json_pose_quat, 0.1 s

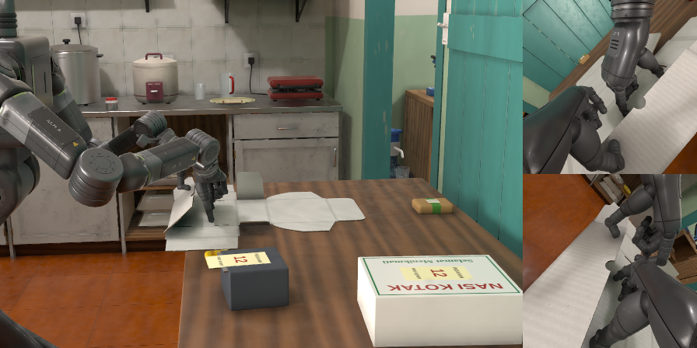R 483 -19 13, 15 0 -99, 1 100 1, 68, tips 12 -10 123, 12 102 124, 6 44 73, -10 41 65, -21 39 59. L 454 67 48, 20 -7 -98, -92 33 -21, 29, tips 16 -17 106, 16 -77 108, 6 -44 74, -10 -41 66, -21 -39 60. Base. Camera 505 -1779 543, 6 97 -24, 100 -7 -1
{"right": {"position": [0.483, -0.019, 0.013], "rotation": [0.077, 0.007, 0.997, 0.002], "gripper": 0.068, "thumb": [0.012, -0.010, 0.123], "index": [0.012, 0.102, 0.124], "middle": [0.006, 0.044, 0.073], "ring": [-0.010, 0.041, 0.065], "little": [-0.021, 0.039, 0.059]}, "left": {"position": [0.454, 0.067, 0.048], "rotation": [0.059, -0.571, 0.814, -0.086], "gripper": 0.029, "thumb": [0.016, -0.017, 0.106], "index": [0.016, -0.077, 0.108], "middle": [0.006, -0.044, 0.074], "ring": [-0.010, -0.041, 0.066], "little": [-0.021, -0.039, 0.060]}, "base": [0.000, 0.000, 0.000]}

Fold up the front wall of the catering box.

{"right": {"position": [0.481, -0.023, -0.004], "rotation": [0.069, 0.004, 0.998, -0.001], "gripper": 0.065, "thumb": [0.015, -0.007, 0.124], "index": [0.015, 0.101, 0.125], "middle": [0.006, 0.044, 0.072], "ring": [-0.010, 0.041, 0.064]}, "left": {"position": [0.457, 0.067, 0.064], "rotation": [0.060, -0.570, 0.815, -0.086], "gripper": 0.038, "thumb": [0.013, -0.008, 0.117], "index": [0.015, -0.086, 0.119], "middle": [0.006, -0.043, 0.074], "little": [-0.021, -0.038, 0.060]}}
